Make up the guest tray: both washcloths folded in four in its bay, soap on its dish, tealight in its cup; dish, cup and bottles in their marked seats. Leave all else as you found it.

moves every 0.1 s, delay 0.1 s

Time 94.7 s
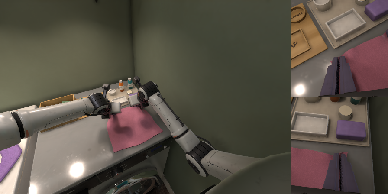C540 R485624383475581553591500542004e546599294 L453624367496581558600500508004e420542269 E473540

R496484498500500500500 L495484498501500500500
R494474498502500501500 L494474498502500500500
R495473497502500501500 L495473498502500501500
R497483499 L496483499
L499494500
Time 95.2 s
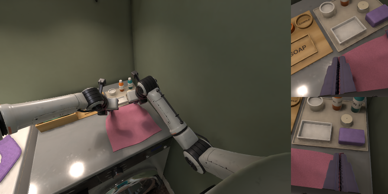C540 R483615382475580554591500542004e544597296 L451615366495580560600500508004e415536267 E473540

R500500500
R500500500501500500500
hold
hold
R483488492501500501500 L482488492502500500500
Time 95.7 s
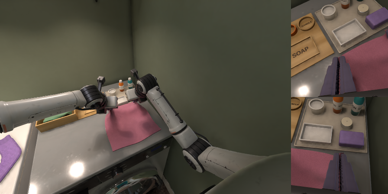C540 R483614382475580555591500542004e543597296 L451614366495580560600500508004e415535267 E473540

R466475484503499501500 L465475484504499500500
R459468480504499501500 L458469480504498500500
R460469481504498502500 L460471480504498500500
R461470482504498502500 L461471481504498501500
R460470483504498502500 L460470481504498501500
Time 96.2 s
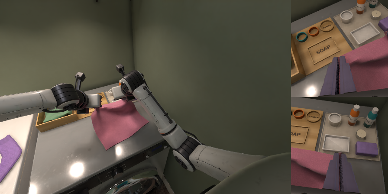C540 R467602374472576558590500544004e533594296 L434602359493576565599500510004e399527256 E473540

R463465485505498503500 L462466484505498501500e474481468
R469460489506498504500 L467461488506499501500e478480468
R476454496508499504500 L476455494508499501500
R482449501509500505500 L482450498509499501500
R485447502509500505500 L485447501510500502500
